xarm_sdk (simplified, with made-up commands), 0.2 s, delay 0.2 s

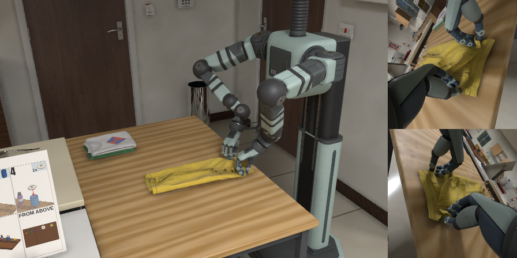R 313 -43 15, 1 1 -100, 87 50 1, 5, tips 13 30 105, 18 47 105, 3 48 105, -11 46 103. L 324 81 16, 2 1 -100, -87 49 -1, 4, tips 13 -30 105, 18 -47 106, 3 -47 105, -11 -46 103. Base. Camera 1047 1302 832, -35 -84 -41, -92 40 -3
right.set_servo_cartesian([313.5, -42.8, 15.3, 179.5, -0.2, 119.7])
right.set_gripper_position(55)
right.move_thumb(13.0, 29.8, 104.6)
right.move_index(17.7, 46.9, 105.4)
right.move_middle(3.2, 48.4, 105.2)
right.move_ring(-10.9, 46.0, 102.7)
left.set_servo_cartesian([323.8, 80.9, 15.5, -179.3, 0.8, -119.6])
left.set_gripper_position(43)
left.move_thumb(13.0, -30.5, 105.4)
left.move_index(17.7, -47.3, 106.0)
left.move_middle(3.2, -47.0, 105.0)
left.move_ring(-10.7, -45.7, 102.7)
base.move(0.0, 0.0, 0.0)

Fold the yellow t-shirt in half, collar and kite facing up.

right.set_servo_cartesian([315.5, -41.9, 12.1, 179.7, -0.2, 119.7])
right.set_gripper_position(2)
right.move_thumb(13.1, 31.4, 104.9)
right.move_index(17.8, 38.6, 104.3)
right.move_middle(3.2, 40.7, 105.0)
right.move_ring(-11.0, 38.8, 102.4)
left.set_servo_cartesian([326.7, 80.4, 13.4, -179.5, 0.9, -119.6])
left.set_gripper_position(0)
left.move_thumb(13.0, -34.5, 104.8)
left.move_index(17.7, -44.5, 105.1)
left.move_middle(3.1, -38.8, 105.5)
left.move_ring(-10.7, -38.4, 102.3)
